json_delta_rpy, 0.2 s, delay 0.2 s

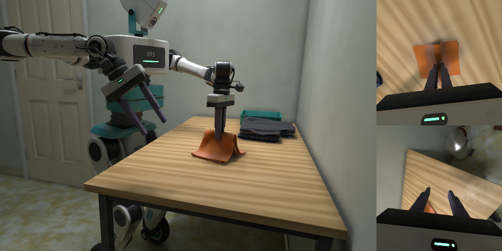R 493 -344 960, 47 29 -83, -71 -44 -56, 59. L 526 -3 864, 0 -1 -100, -6 -100 1, 10. Base. Camera 997 -857 1120, -58 79 -22, 80 59 2

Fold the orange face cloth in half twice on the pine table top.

{"left": {"position": {"x": 0.0, "y": -1.1, "z": 15.8}, "rotation": {"roll": -1.3, "pitch": 0.1, "yaw": 0.0}, "grip": 0.05}}
